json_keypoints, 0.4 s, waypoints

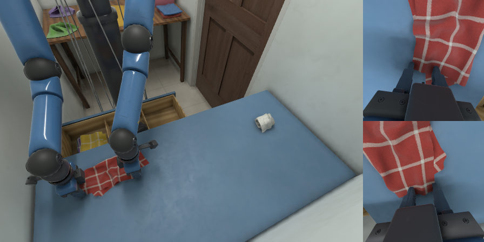R 539 -260 764, 0 0 -100, 100 -3 0, 39. L 552 -55 764, 0 0 -100, -99 11 0, 42. Base. Camera 868 -17 1444, -55 27 -79, 41 91 2
{"right": {"points": [539.1, -260.2, 883.8, 509.6, -259.0, 763.7, 569.0, -260.9, 763.8]}, "left": {"points": [552.2, -54.5, 883.6, 521.5, -51.1, 763.6, 582.9, -58.1, 763.7]}, "base": [0.0, 0.0, 0.000]}

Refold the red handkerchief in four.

{"right": {"points": [538.8, -259.5, 879.5, 511.8, -259.0, 759.2, 567.9, -260.9, 759.7]}, "left": {"points": [551.1, -54.9, 880.3, 524.1, -50.9, 760.1, 579.7, -57.2, 760.4]}}
